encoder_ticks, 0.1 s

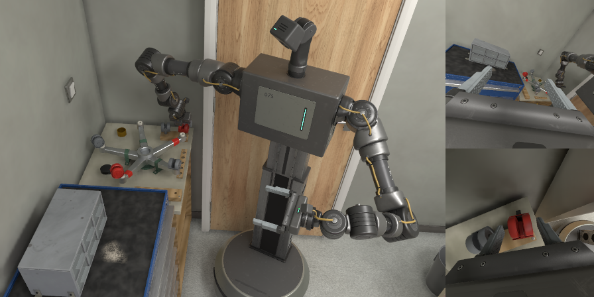R joints 4 88 -113 104 -12 -23 80, -160 -614 91, -50 -14 -86, -27 96 0, 67. L joints 45 38 -29 109 -53 21 -104, 518 86 482, 7 -100 -7, -97 -8 23, 110. Torso joints 927. Base. Camera 1289 293 1360, -70 -32 -64, -45 89 4
2093,3052,758,3231,1916,1786,2963,67,2564,2476,1715,3287,1448,2292,870,110,927,0,0,2048

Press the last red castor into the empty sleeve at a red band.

2092,3053,757,3231,1918,1787,2962,67,2564,2476,1715,3287,1448,2292,870,110,927,0,0,2048
